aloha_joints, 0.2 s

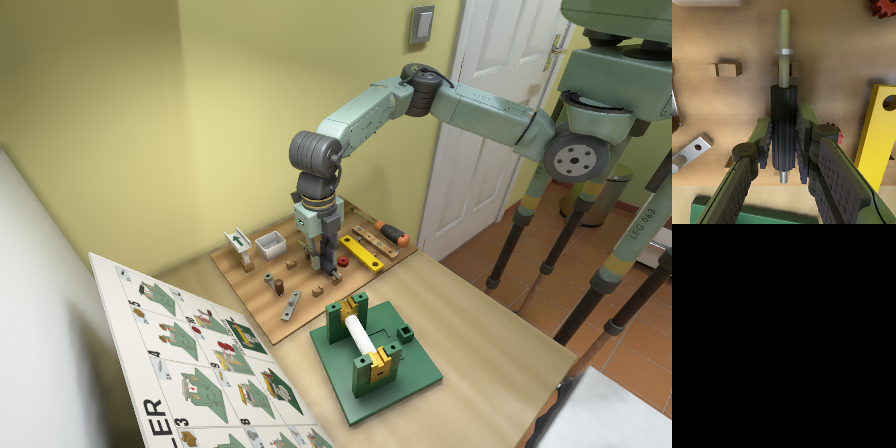R joints 48 104 -95 89 -76 85 109, 782 -32 43, 0 0 -100, -93 -37 0, 21. Torso joints 587. Base. Camera 895 455 532, -22 -75 -62, -96 29 -1
[0.842, 1.813, -1.655, 1.561, -1.325, 1.492, 1.895, 0.17, 0.587, 0.000, 0.000, 0.000]

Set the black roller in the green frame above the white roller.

[0.828, 1.853, -1.622, 1.542, -1.284, 1.531, 1.904, 0.00, 0.588, 0.000, 0.000, 0.000]
